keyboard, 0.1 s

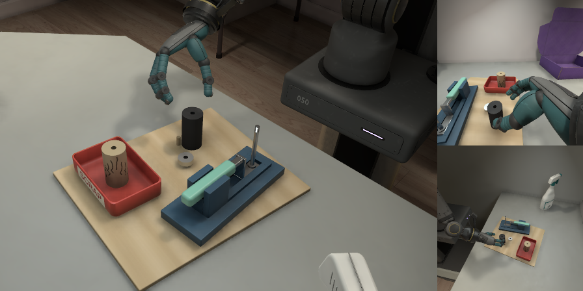R -24 410 605, 24 72 -65, -94 0 -35, 51, tips 13 7 105, 20 70 105, 6 70 105. Camera 1259, 4 65 76, 100 -6 0

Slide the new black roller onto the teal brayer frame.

> d2 f6 s6 x7 index 0 -1 0
